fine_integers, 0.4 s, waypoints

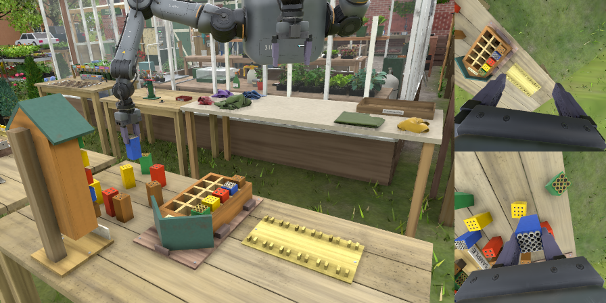R 114 -658 221, 0 0 -100, -72 69 0, 43. L 318 -40 527, 0 0 -100, 0 100 0, 94. Base. Camera 1383 -300 657, -93 3 -38, 5 100 -5
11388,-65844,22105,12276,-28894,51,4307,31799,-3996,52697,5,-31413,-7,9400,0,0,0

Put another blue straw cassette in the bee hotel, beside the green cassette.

23552,-57763,23274,13015,-28622,39,3327,31804,-3987,52700,5,-31411,1,9400,0,7,-1
